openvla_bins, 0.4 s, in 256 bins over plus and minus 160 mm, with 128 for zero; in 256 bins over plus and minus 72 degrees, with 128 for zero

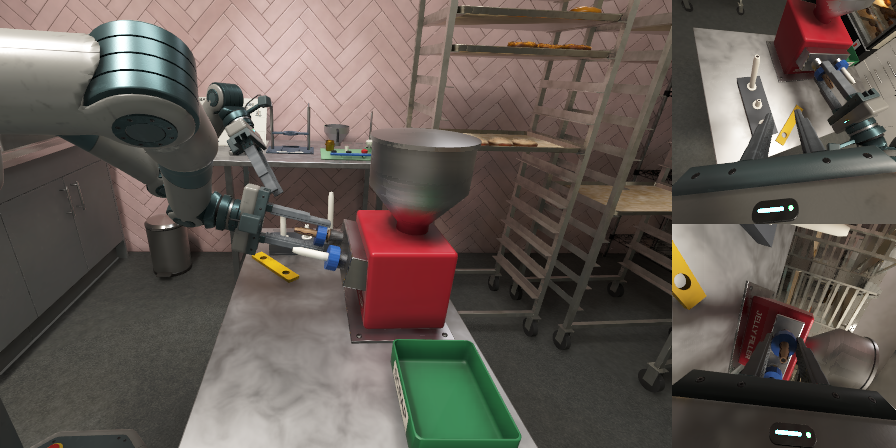R -30 23 721, 96 23 16, 26 -94 -21, 42. L -149 -84 858, 48 87 -8, -10 -4 -99, 40. Base. Camera 440, 4 -91 -40

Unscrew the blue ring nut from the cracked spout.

81 121 115 129 128 129 64 136 133 111 126 123 127 79 128 128 128
